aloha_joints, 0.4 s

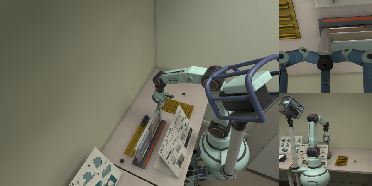R joints 19 3 109 4 59 -67, 376 -128 248, 0 0 -100, 69 72 0, 21, tips 0 -19 131, 17 9 131, -16 9 131. Torso joints 224. Base. Camera 213 721 1266, 24 -65 -72, -96 -27 -8
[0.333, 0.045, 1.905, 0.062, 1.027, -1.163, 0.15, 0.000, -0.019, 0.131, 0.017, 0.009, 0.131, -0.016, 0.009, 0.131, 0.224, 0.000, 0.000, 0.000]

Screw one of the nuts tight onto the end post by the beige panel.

[0.339, 0.049, 1.901, 0.070, 1.031, -0.282, 0.04, 0.000, -0.013, 0.128, 0.008, 0.003, 0.126, -0.007, 0.002, 0.125, 0.224, 0.000, 0.000, 0.000]
